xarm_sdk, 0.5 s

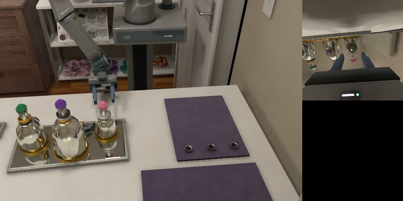R 546 -159 76, 99 8 -11, -9 100 0, 55. Base. Camera 1404 -46 769, -77 6 -63, 7 100 0
arm.set_servo_cartesian([545.7, -159.3, 76.0, -180.0, 83.7, -175.1])
arm.set_gripper_position(422)
base.move(0.0, 0.0, 0.0)

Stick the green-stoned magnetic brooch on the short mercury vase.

arm.set_servo_cartesian([509.0, -163.0, 91.6, -179.6, 83.8, -174.7])
base.move(0.1, 0.0, 0.0)
